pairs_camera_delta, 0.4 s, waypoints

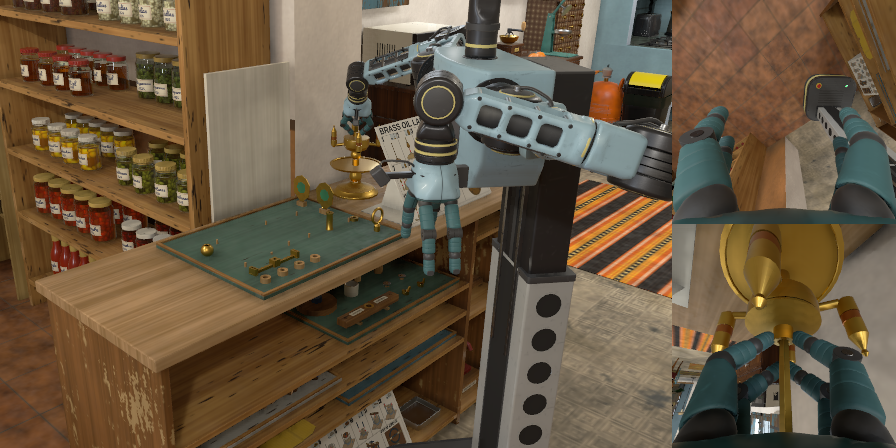R 65 -303 2214, 1 53 85, -100 -5 4, 16, tips 18 -17 131, 19 15 131, -19 6 128, -19 -6 128. L 137 33 1042, -1 93 37, -16 -37 92, 112, tips 19 66 131, 19 -66 131, -19 -66 131, -19 66 131. Base. Camera 751, 1 -93 -37

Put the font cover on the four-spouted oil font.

R: position x=+0 y=-1 z=+0 rotation rx=+0.3 ry=-0.4 rz=-0.3 grip=-1 thumb thumb_x=+0 thumb_y=-2 thumb_z=+0 index index_x=+0 index_y=+1 index_z=+0 middle middle_x=+0 middle_y=+1 middle_z=+0 ring ring_x=+0 ring_y=-2 ring_z=+0 | L: position x=+0 y=+0 z=+0 | base forward=+0 left=+0 turn_left=+0.0
